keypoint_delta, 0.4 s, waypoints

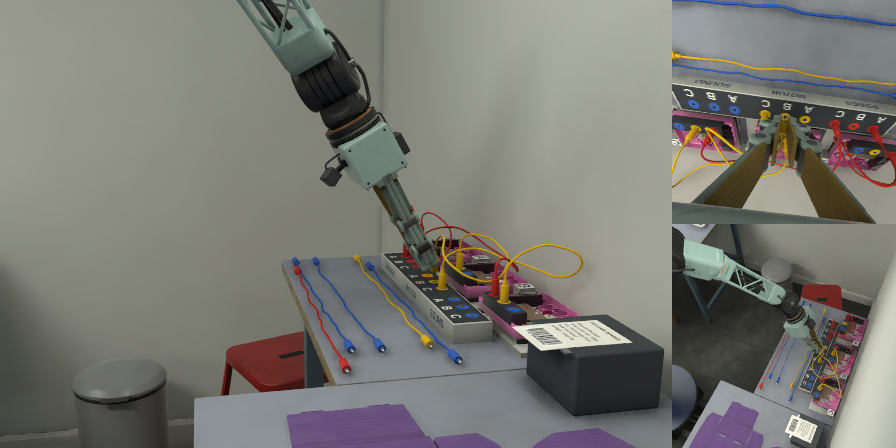R 148 305 1148, 49 87 9, -19 0 98, 10. Base. Camera 385, 0 21 98, 100 0 0

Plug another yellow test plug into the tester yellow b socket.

R500520501498499510503499490 B500500500
